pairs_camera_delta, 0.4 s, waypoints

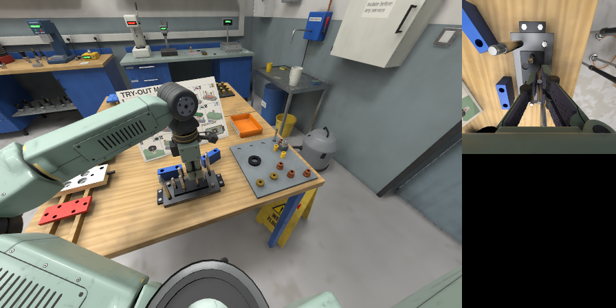R -120 62 511, 0 73 68, 34 64 -69, 7. Base. Camera 494, 0 -74 -68

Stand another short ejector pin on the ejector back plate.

position x=+0 y=+1 z=+0 rotation rx=-0.5 ry=+0.0 rz=+0.0 grip=+11 | base forward=+0 left=+0 turn_left=+0.0
